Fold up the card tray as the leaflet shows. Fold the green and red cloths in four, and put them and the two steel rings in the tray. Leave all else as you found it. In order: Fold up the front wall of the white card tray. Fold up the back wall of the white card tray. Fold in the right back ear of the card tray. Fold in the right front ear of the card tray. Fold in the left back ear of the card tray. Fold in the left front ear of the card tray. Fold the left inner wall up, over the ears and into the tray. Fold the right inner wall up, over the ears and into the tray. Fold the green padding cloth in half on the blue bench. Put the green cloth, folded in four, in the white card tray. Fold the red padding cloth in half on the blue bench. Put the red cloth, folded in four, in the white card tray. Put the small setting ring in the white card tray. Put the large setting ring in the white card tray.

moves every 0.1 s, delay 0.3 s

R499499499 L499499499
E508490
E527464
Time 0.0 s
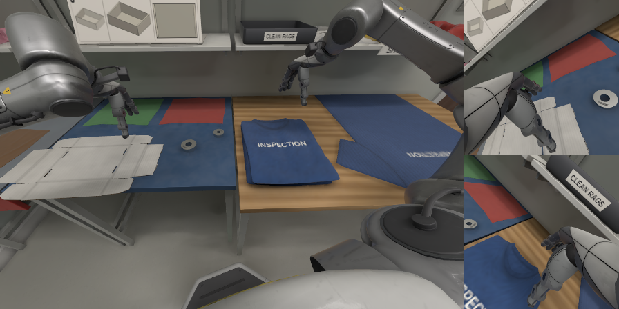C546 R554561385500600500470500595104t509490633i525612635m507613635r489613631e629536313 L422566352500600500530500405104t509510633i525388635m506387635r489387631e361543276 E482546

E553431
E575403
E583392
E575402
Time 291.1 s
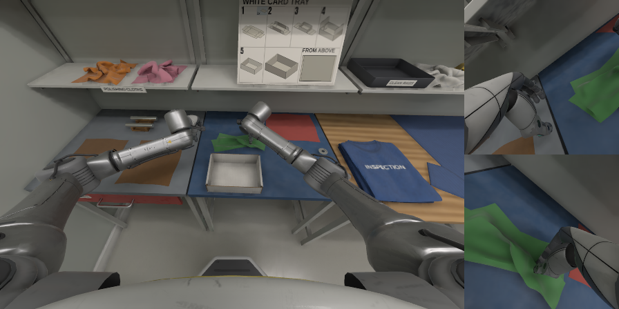C550 R526651403500598479504521598000t517541636i518557636m507547580r489543571e574605315 L456635399501599514496514401054t513484634i524414635m506414635r488414632e387592307 E500550

R501498499t505537482m500500497r500500497
R501494499502500500500t505537482m500500497r500500497
R501490499504500500500t505537482m500500497r500501497
R500488499504500500500t505537482m500500497r500501497
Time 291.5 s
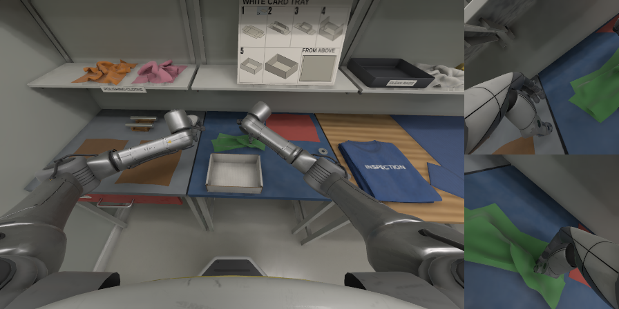C550 R526651403500598479504521598000t517542636i518556636m507547575r489543567e574605315 L456635399501599514496514401054t513484634i524414635m506414635r488414632e387592307 E500550

R500487500504500500500t505537482m500500497r500501497
R500487500505500500500t505537482m500500497
R501488500505500500500t505537482m500501497r500501498
R501492499t505537482
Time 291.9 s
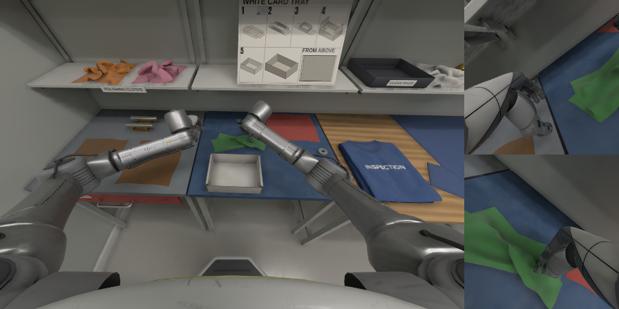C550 R526648403500599483504517598000t517542636i518556636m507547572r489544563e576606314 L456635399501599514496514401054t513484634i524414635m506414635r488414632e387592307 E500550

Rt505537482m500501499r500502499
R500499499t505537482
Rt505537482
Rt505537482
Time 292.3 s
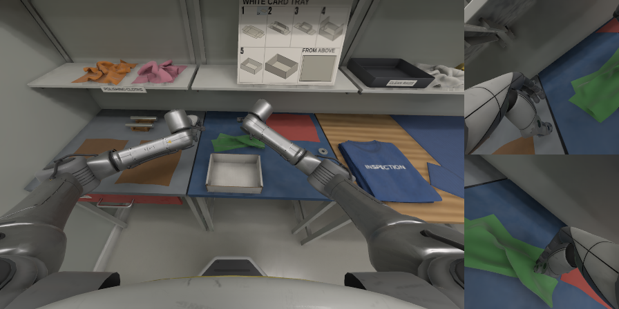C550 R526644404500599489504511599000t517542636i518556636m507548568r489545561e578606313 L456635399501599514496514401054t513484634i524414635m506414635r488414632e387592307 E500550

Rt505537482
R500498499t505537482
R499493502503500500500t505537482
R498488504505500500500t505537482
R498486505506500500500t505537482
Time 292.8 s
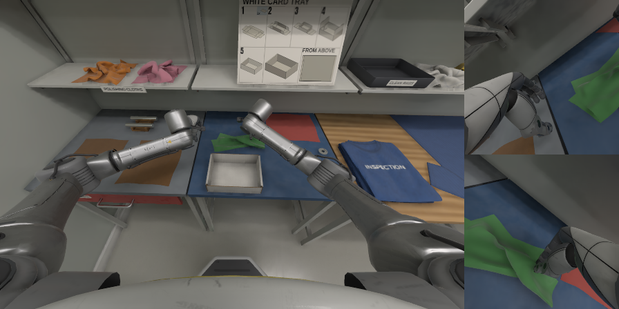C550 R526644404500599489504511599000t517542636i518556636m507548568r489547560e577606313 L456635399501599514496514401054t513484634i524414635m506414635r488414632e387592307 E500550

R497486505506500500500t505537482
R497486505506500500500t505537482
R497486505506500500500t505537482
R497485505506500500500t505537482
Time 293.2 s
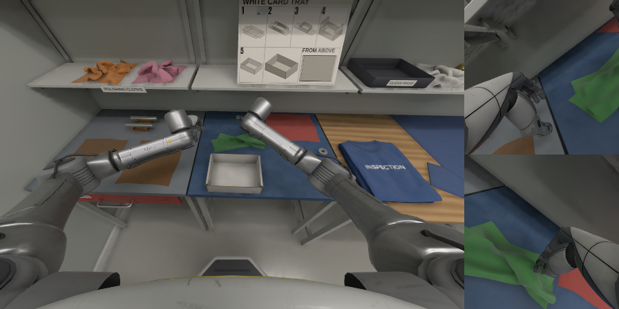C550 R525639406500600496504504600000t517542636i518556636m507548568r489547560e578606314 L456635399501599514496514401054t513484634i524414635m506414635r488414632e387592307 E500550

R496486505506500500500t505537482
R498491503t505537482
R500497500t505537482
Rt505537482
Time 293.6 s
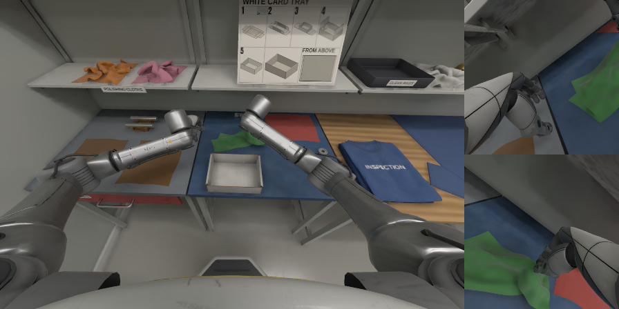C550 R523633409500600504504496600000t517542635i518556636m507548568r489547560e577605314 L456635399501599514496514401054t513484634i524414635m506414635r488414632e387592307 E500550

Rt505537482
Rt505537482
Rt505537482
Rt505537482
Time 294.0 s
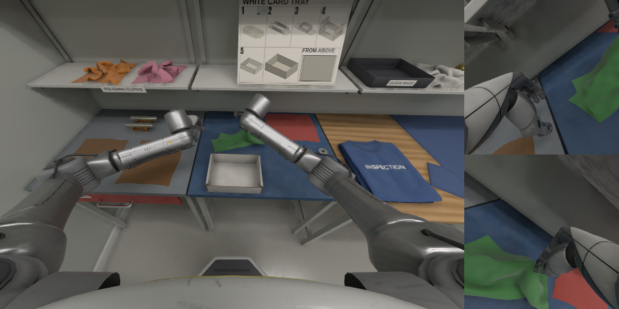C550 R523632410500600506504494600000t517542635i518556636m507548568r489547560e577604315 L456635399501599514496514401054t513484634i524414635m506414635r488414632e387592307 E500550

Rt505537482
Rt505537482
R501499499t505537482
Rt505537482
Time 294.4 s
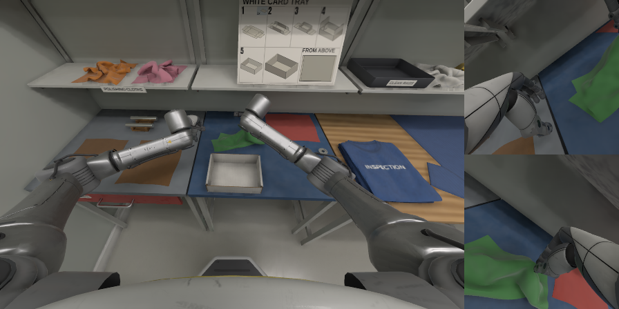C550 R523632410500600506504494600000t517542635i518556636m507548568r489547560e577604315 L456635399501599514496514401054t513484634i524414635m506414635r488414632e387592307 E500550

Rt505537482
Rt505537482
Rt505537482
Rt505537482
Rt505537482
Rt505537482
R501500499t505537482 L505500502499501500500
R503500498t505537482 L516503506496504501500
R504501498t505537482 L525505510494506501500
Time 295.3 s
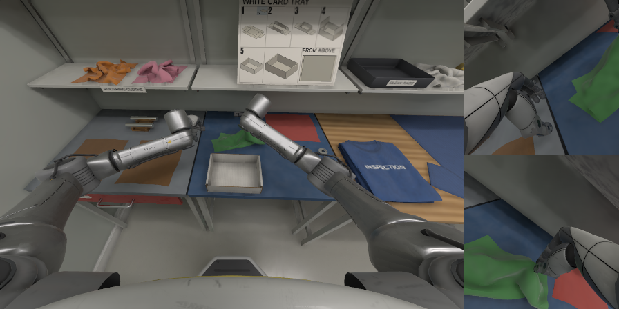C550 R523632410500600506504494600000t517542635i518556636m507548568r489547560e577604315 L456635399501599514496514401054t513484634i524414635m506414635r488414632e387592307 E500550

R504502499t505537482 L528505512494507501500e524491522
R504501499t505537482 L527505512494508501500
R504500498t505537482 L526505511494508501500
R503500498t505537482 L527505511494507501500
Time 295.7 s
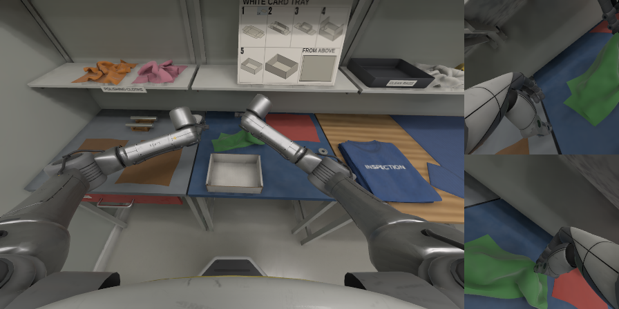C550 R524633410501600506504494600000t517542635i518556636m507548568r489547560e578605314 L462637401501600509491509401054t513484634i524414635m506414635r488414632e392591312 E500550

R503501498t505537482e503498500 L527506511495507501500
R504501498t505537482 L527507511495507501500
R504501498t505537482 L525510510495506501500
Rt505537482 L520515508497504500500
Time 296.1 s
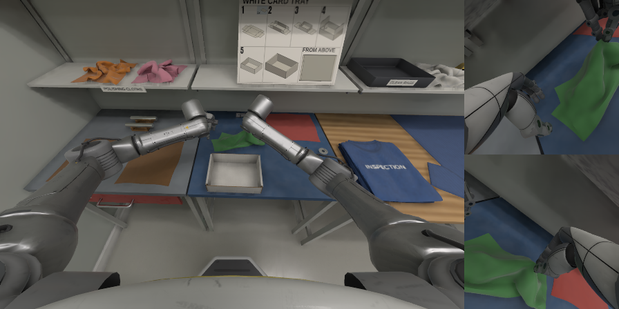C550 R525633410500600506504494600000t517542635i518556636m507548568r489547560e579605314 L473639406499600499479499402054t513484634i524414635m506414635r488414632e403587320 E500550

R501499499t505537482 L514521505499502500500
R500499499t505537482 L508521503
Rt505537482 L503515501
Rt505537482 L501508499
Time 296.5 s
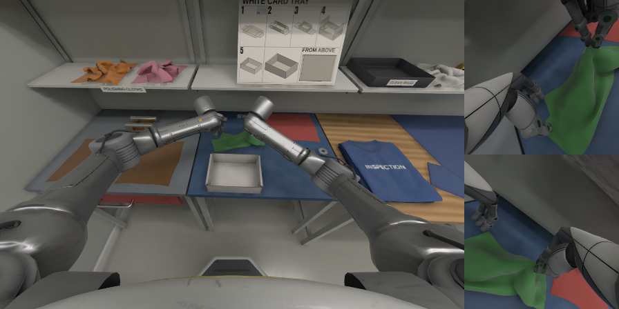C550 R526634409500600506504494600000t517542635i518556636m507548568r489547560e580605313 L483645410498600491471491405054t513484634i524414635m506414635r488414632e416586325 E500550

Rt505537482 L500503498
Rt505537482 L500502500
Rt505537482 L501501504
Rt505537482 L502501508i501500501
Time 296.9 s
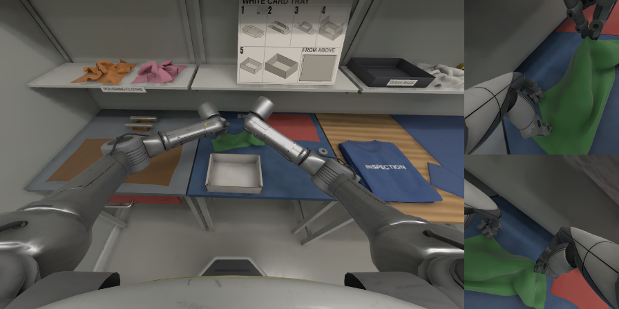C550 R526634409500600506504494600000t517542635i518556636m507548568r489547560e580605313 L486652412497600491470491405054t513484634i524414635m506414635r488414632e420589325 E500550

Rt505537482 L503501509i501499501m500500501
Rt505537482 L502502506502500499500
Rt505537482 L500503502508500498500i501496501
Rt505537482 L499503498509500498500
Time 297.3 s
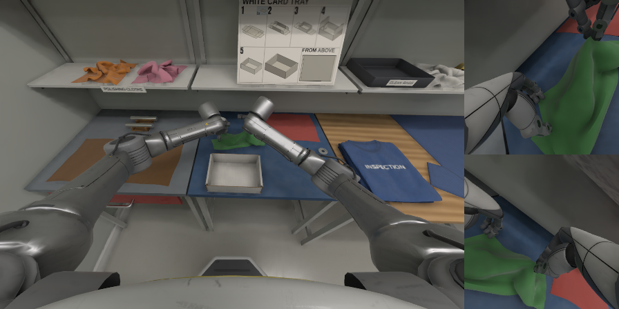C550 R526634410500600506504494600000t517542635i518556636m507548568r489547560e580605313 L486652414498600492470492405053t513484634i524416635m506415635r488414632e423589326 E500550

Rt505537482 L499503497505500498500i500496500m500499500e495505496
Rt505537482 Lm500499500
Rt505537482 Li499500499
Rt505537482
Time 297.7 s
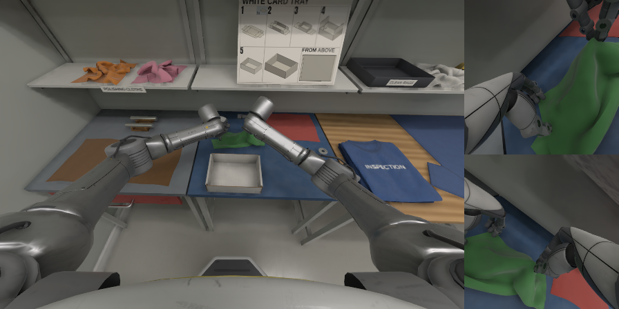C550 R526634409500600506504494600000t517542635i518556636m507548568r489547560e580605313 L487652416500600500470500405053t513484634i525415636m506415636r488414632e421591324 E500550

Rt505537482
Rt505537482 L499502498501500500500i500501500
Rt505537482
R499499500t505537482
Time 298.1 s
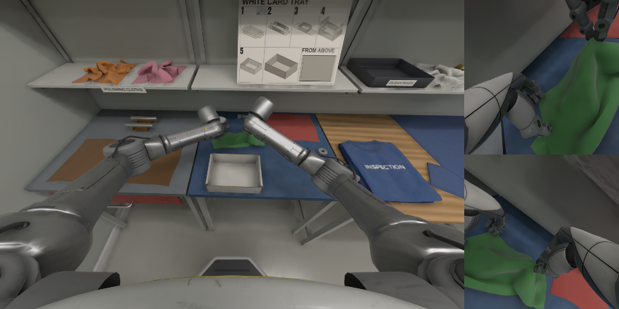C550 R526635410500600506504494600000t517542635i518556636m507548568r489547560e580605313 L487652416501600501470501405054t513484634i525414635m506414636r488414632e421591324 E500550

Rt505537482
Rt505537482
Rt505537482
Rt505537482 Lt500499500i500501500m500502500r500502500
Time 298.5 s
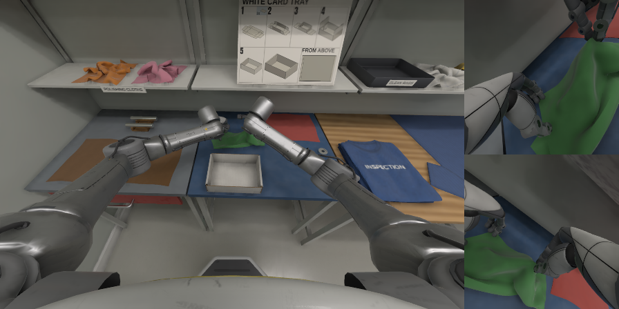C550 R526635410500600506504494600000t517542635i518556636m507548568r489547560e580605313 L487652416500600501470501405053t513484634i525415635m506414636r488414632e421591324 E500550

Rt505537482 Lt501496500i500505500m500505500r500505500
R500499499t505537482 Lm500505500
Rt505537482 L500502499t501495500i500505500m500506500r500505500
Rt505537482 Li500505500m500506500r500505500
Rt505537482 Li500505500m500506500r500506500
Rt505537482 Lt501496500i500505500m500506500r500506500
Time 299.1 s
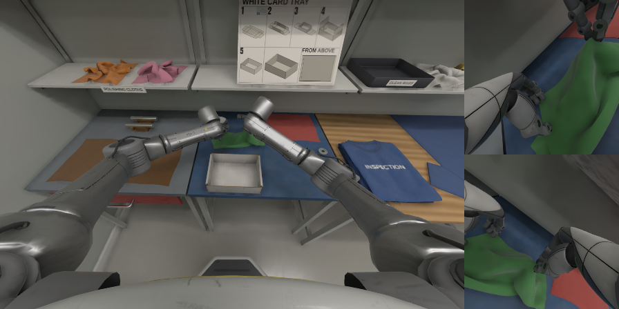C550 R526635410500600506504494600000t517542635i518556636m507548568r489547560e580605314 L487652416500600501470501405048t513483634i525419635m506419636r488418632e421591324 E500550

R500499499t505537482 Lt501495500i500505500m500506500r500506500
Rt505537482 Li500505500m500506500r500506500
Rt505537482 Lt501495500i500505500m500506500r500506500
Rt505537482 Lt501495500i500505500m500506500r500506500
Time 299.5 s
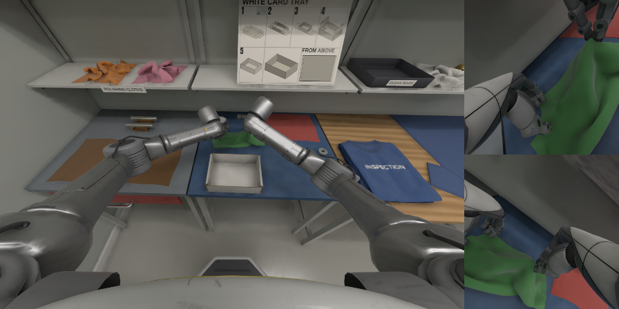C550 R526635410500600506504494600000t517542635i518556636m507548568r489547560e580605313 L487652416500600501470501405040t513481634i525425635m506426636r488425632e421591324 E500550

Rt505537482 Lt501495500i500505500m500506499r500506500
Rt505537482 Lt501494500i500505500m500506499r500506500
Rt505537482 Lt501494500i500505500m500505500r500506500
Rt505537482 Lt501494500i500505500m500504500r500506500
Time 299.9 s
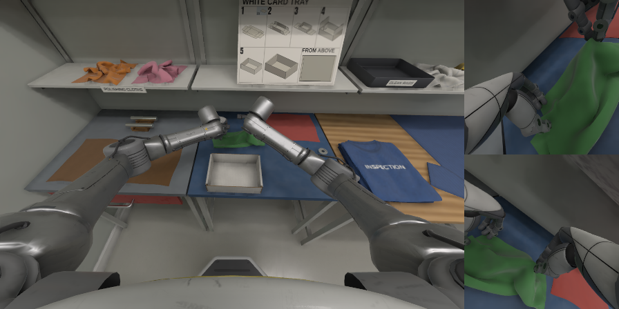C550 R526635410500600506504494600000t517542635i518556636m507548568r489547560e580605313 L487652416500600501470501405030t514478634i525431635m506434636r488433632e421591324 E500550

Rt505537482 Lt501494500i500505500m500504500r500506500
Rt505537482 Lt501494500i500505500m500505500r500506500
Rt505537482 Lt501493500i500505500m500505500r500506500
Rt505537482 Lt501493500i500505500m500505500r500506499
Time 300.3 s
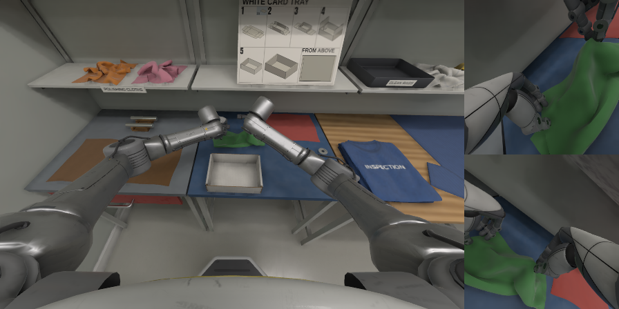C550 R526635410500600506504494600000t517542635i518556636m507548568r489547560e580605314 L487652416500600501470501405019t515474634i525437635m506440635r488440632e421591324 E500550

Rt505537482 Lt501493500i500506500m500505500
Rt505537482 Lt501493500i500506499m500505500
Rt505537482 Lt501492500i500505499
Rt505537482 Lt501492498i499504499m500502499
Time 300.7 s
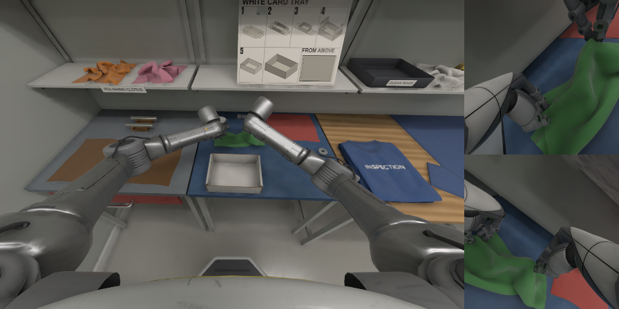C550 R526635410500600506504494600000t517542635i518556636m507548568r489547560e580605314 L487652416501600501470501405008t515469635i525443636m506445635r488448631e421591324 E500550

Rt505537482 Lt502480493i497510496m500505497
Rt505537482 Lt504469487i495516492m499508495
Rt505537482 Lt504466485i495518491m499510494
Rt505537482 Lt504467486i495517492m499509495
